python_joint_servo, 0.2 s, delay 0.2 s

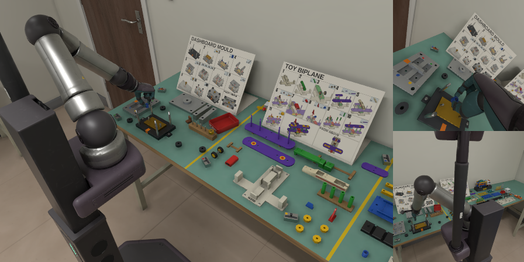R joints -80 49 -42 111 -16 4 72, 447 303 124, 3 -1 -100, 100 1 3, 4, tips 15 33 124, 17 58 126, 7 45 63, -10 43 56, -22 42 51. Torso joints 751. Base. Camera -243 -769 941, 53 57 -63, 69 -72 -8
arm.servo_j([-1.402, 0.855, -0.726, 1.946, -0.275, 0.076, 1.249])
arm.gripper.move(0.004)
arm.move_thumb(0.015, 0.033, 0.124)
arm.move_index(0.017, 0.058, 0.126)
arm.move_middle(0.007, 0.045, 0.063)
arm.move_ring(-0.010, 0.043, 0.056)
arm.move_little(-0.022, 0.042, 0.051)
torso.move(0.751)
base.move(0.000, 0.000, 0.000)

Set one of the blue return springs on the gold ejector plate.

arm.servo_j([-1.414, 1.003, -0.713, 1.928, -0.216, -0.013, 1.297])
arm.gripper.move(0.000)
arm.move_thumb(0.016, 0.043, 0.121)
arm.move_index(0.017, 0.047, 0.122)
arm.move_middle(0.007, 0.045, 0.062)
